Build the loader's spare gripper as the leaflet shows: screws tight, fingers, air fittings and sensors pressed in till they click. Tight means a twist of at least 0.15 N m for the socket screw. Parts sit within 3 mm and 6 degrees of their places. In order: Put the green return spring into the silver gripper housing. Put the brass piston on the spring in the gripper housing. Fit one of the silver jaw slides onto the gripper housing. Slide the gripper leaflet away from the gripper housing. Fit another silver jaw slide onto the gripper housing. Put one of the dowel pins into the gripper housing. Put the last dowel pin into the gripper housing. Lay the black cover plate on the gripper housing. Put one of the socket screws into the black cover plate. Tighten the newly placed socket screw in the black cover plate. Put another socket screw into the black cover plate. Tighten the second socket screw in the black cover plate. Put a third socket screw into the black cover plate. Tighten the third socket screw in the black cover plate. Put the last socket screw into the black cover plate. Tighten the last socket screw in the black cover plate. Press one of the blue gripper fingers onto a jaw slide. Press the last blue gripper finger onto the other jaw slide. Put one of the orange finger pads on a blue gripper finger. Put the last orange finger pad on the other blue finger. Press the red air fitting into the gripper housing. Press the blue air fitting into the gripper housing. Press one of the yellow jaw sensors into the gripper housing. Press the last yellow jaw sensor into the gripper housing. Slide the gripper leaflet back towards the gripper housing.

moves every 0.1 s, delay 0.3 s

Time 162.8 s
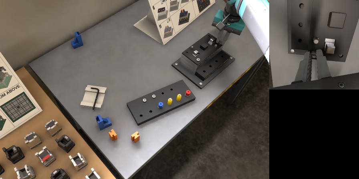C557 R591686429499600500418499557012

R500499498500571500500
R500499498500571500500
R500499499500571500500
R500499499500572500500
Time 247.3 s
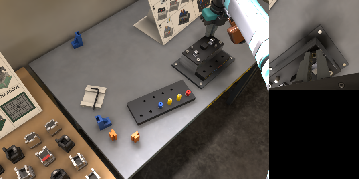C557 R581686439500600500596500529011

R500499499500459500500
R500498498500444500500
R500497498500434500500
R500498498500430500500
R500498499500429500500
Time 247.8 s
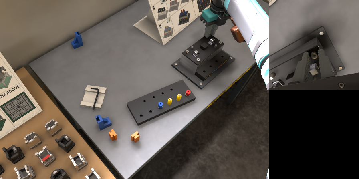C557 R581686440500600499584501555019

R500498499501428500500
R500498499501428500500
R500498498501428500500
R501498498500428500500
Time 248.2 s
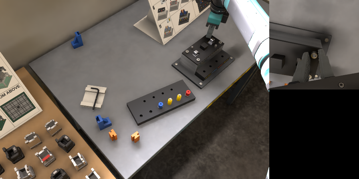C557 R581686440500600499530501595019

R501498498500429500500
R501498499500429501500
R500498499501429501500
R500498499501428501500
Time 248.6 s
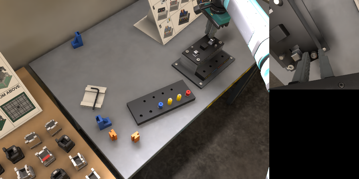C557 R581686439501600499450501587019

R500498499501428500500
R500499498500428500500
R500499499500429500500
R500499498500429500500
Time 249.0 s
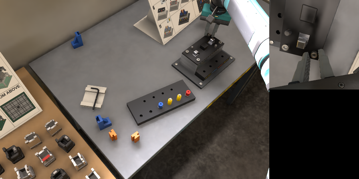C557 R581686440501600500401501513019

R501498499500429501500
R501498498500428501500
R501498499499428500500
R500499499500428500500
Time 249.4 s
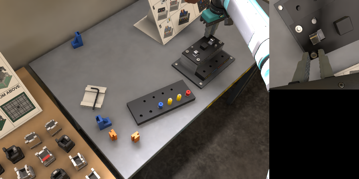C557 R581686440501600501423501437019

R500499499500429500500
R500499499500429500500
R500498498499429500500
R500498499499428500500
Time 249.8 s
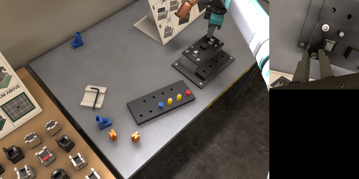C557 R581686440500600501484501401019

R500498499499428500500
R500498499500428500500
R500498498500432500500
R500498498500451499500
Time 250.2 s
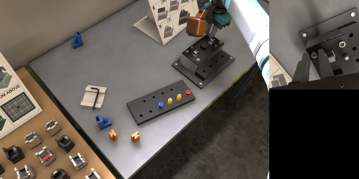C557 R581686439499600500561501421019

hold
hold
hold
hold
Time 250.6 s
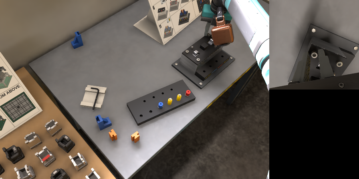C557 R581686439499600500599501485019

R500498499501510500481
R500498499501521500500
R500499499501540501500
R500499499500556501500
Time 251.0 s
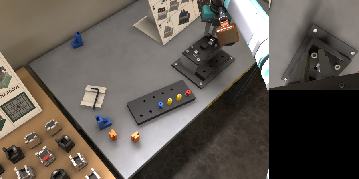C557 R581686439500600499600500492017

R500499499500567501500
R500499499500571500500
R500499499500571500500
R500499499501571500500
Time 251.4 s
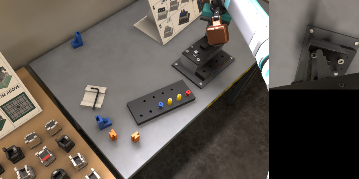C557 R581686439500600500586500449012

R500499499501571501500
R500499499501572500500
R500499499501572500500
R500499499501572500500
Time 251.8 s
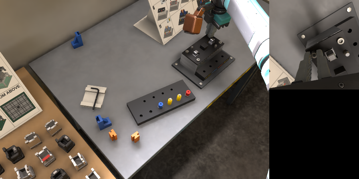C557 R581686439500600500522500402012

R500499499501571500500
R500499499501571500500
R500499499501571500500
R500499499501571500500
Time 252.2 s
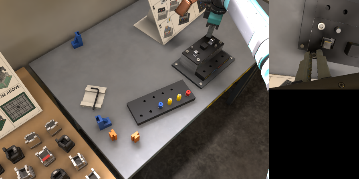C557 R581686440500600500452500412012

R500499499501572500500
R500499499500572499500
R500499499500572499500
R500499498500571499500
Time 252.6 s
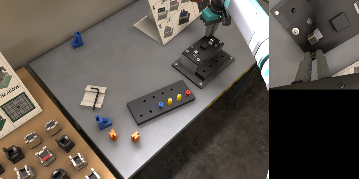C557 R581686440500600500403500474012

R500499498500571499500
R500499498500571499500
R500499499500572500500
R500499499500572500500
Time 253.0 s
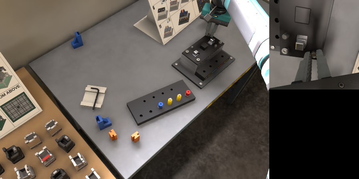C557 R581686440500600500415500553012

R500499499500572500500
R500499499500571500500
R500499499500571500500
R500499499500571500500
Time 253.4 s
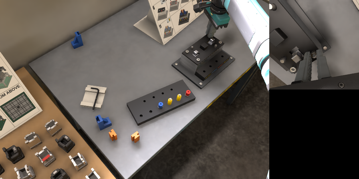C557 R581686439500600500481500598012

R500499499500572500500
R500499499500568500500
R500499499500549500500
hold
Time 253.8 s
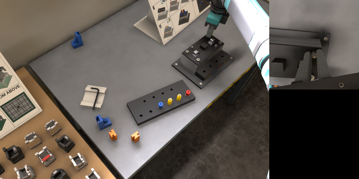C557 R581686439500600500567500575012

R500499499500509501500
hold
hold
hold
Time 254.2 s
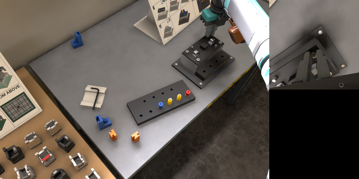C557 R581686439500600500595500531012

R500499499500490500510
R500499499500478500507
R500498499500460500500
R500497498500446500500
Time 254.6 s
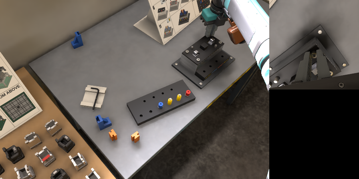C557 R581686439500600500595500530012

R500497498500437500500
R500498498500433500500
R500499499501432500500
R500499499501431500500
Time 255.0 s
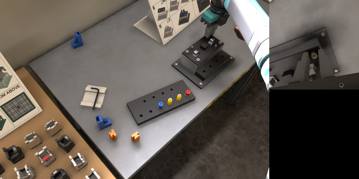C557 R581686440500600499579501562019

R500498499501431500500
R500498498500431500500
R500498498500432500500
R501498498500432500500
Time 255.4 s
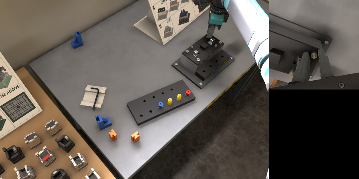C557 R581686440500600499513501599019

R501498499501432500500
R501498499501431501500
R500498499500431501500
R500499499500431500500
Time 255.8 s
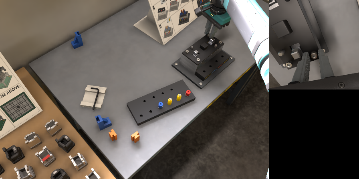C557 R581686439501600499439501580019

R500499499500432500500
R500499499500432500500
R500498498500432501500
R500498498500435501500
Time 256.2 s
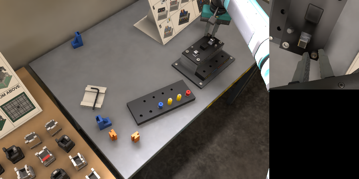C557 R581686440501600500400501503019

R501498498500453501500
hold
hold
hold
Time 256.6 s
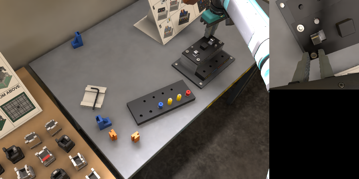C557 R581686439500600500425501433019

R500498499500500500500
hold
hold
R500499499500510500481
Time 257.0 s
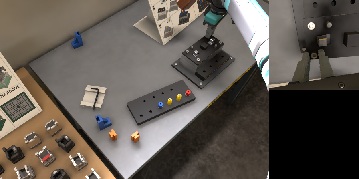C557 R581686440500600500435500424019

R500499499500522500500
R500499499500541500500
R500499499500556500500
R500499499500567500500
R500499499501572500500
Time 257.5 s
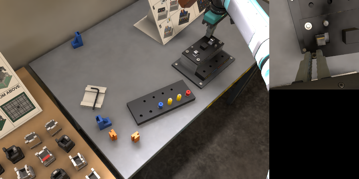C557 R581686440500600500426500433011

R500499499501573499500
R500499499501571499500
R500499498500558499500
R500499498500544500500
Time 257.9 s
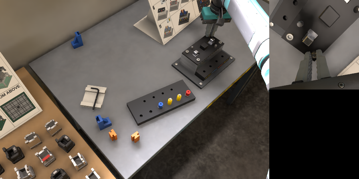C557 R581686440500600500401500512011

R500499498500532500500
R500499499500528500500
R500499499500526500500
R500499499500526500500
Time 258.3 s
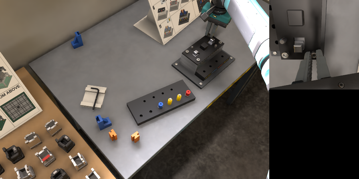C557 R581686440500600500424500565011

R500499499500526500500
R500499499500526500500
R500499499500527500500
R500499499500526500500
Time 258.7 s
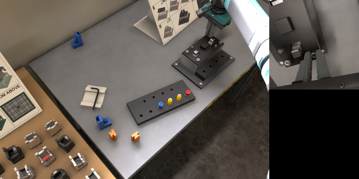C557 R581686440500600500443500582011

R500498499500521500500
R500498499500516500500
R500498499500495500500
hold
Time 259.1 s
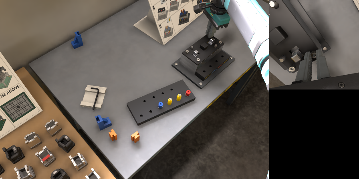C557 R581686440500600500470500595011

hold
hold
hold
R501498499501499500511
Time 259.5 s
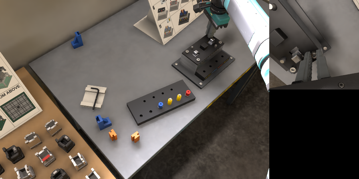C557 R581686439500600499469501595011

hold
hold
R500498498500500500500
R500494498
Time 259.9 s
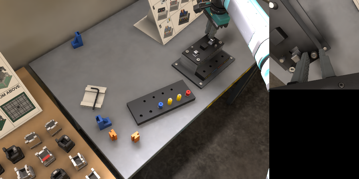C557 R581686440500600500468500595022

R500485498
R499478498
R496476496
R489480489
R476485478500499500500
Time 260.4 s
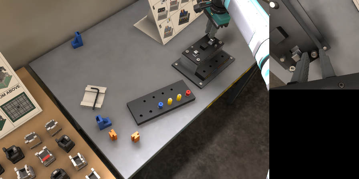C557 R581685439500600500467500595022

R463488466
R453490457500498500500
R448492452500498500500
R446494450500497500500
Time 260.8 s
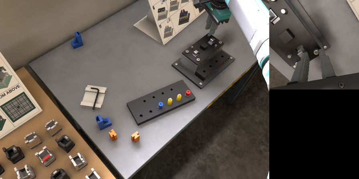C557 R577678436500600500467500594022

R445496450
R444497449500497501500
R444497450
R444497449500497501500
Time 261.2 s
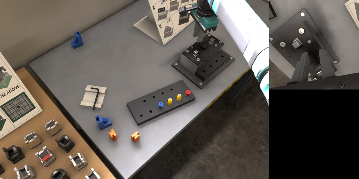C557 R560676421501600500465500594022

R445498450
R445498449500498500500
R444498450500498500500
R444498449499497500500
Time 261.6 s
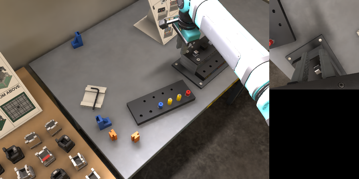C557 R544675407500600500463500593022

R444499450499497501500
R445499449499497501500
R445499450
R444499449500498501500
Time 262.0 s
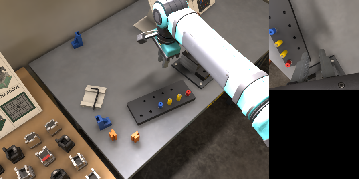C557 R523675388501600500460500592022

R444500450500498501500
R444500449500497501500
R444501450
R444502450499497500500
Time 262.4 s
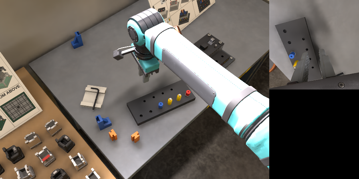C557 R508676374500600500458500591022

R447503453
R454504459499498500500
R464505468
R477506479500499501500
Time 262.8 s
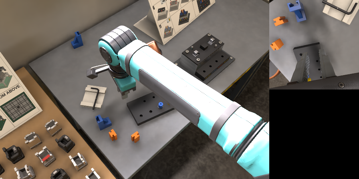C557 R487676356501600500455500589022

R487506488
R495504494
hold
R500500499
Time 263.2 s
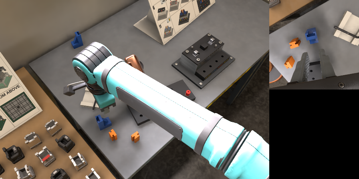C557 R476679346501600500454500589022

hold
hold
hold
R501508500500500500519
R501518500
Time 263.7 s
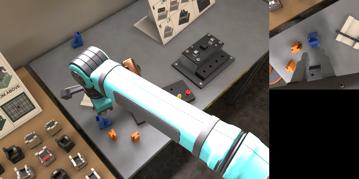C557 R475680345500600500453500588022

R501526500500501500500
R500527500
R501523500
R501520500
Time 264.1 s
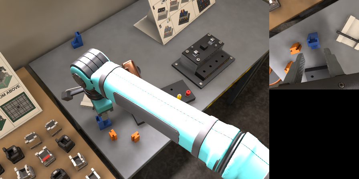C557 R475684345500600500454500589041

R501518499
R501517499
R500517499
R500516499
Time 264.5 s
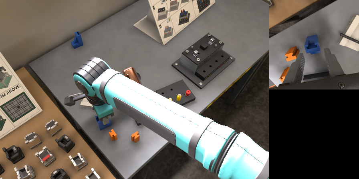C557 R475692345500600500454500589041

R500517499
R501517499
R501516500
R501514500
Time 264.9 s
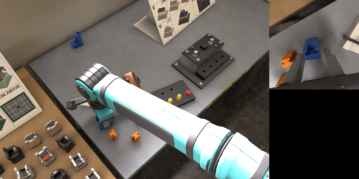C557 R475697345500600500454500589041

R501509500
hold
hold
hold
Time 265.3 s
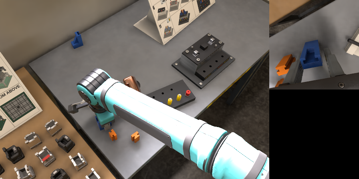C557 R475703345500600500454500589041

R500499499500500500460
hold
hold
hold
hold
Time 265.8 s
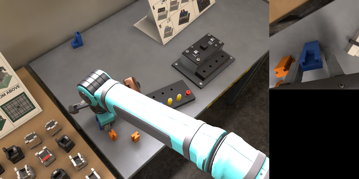C557 R475703345500600500454500589028

hold
R501497499
R501488499
R502475500
R506459504
R513449509500499500500
R524447518500498500500
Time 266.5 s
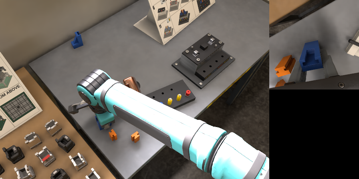C557 R475701345500600500454500589028

R535451526500497500500
R545460534500497500500
R550467538500497500500
R554476541500497500500
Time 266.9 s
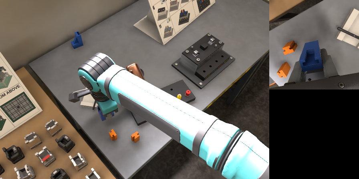C557 R479687349500600500453500588028

R555481543500497500500
R557486544501496500500
R557490544501496499500
R558492544501496499500
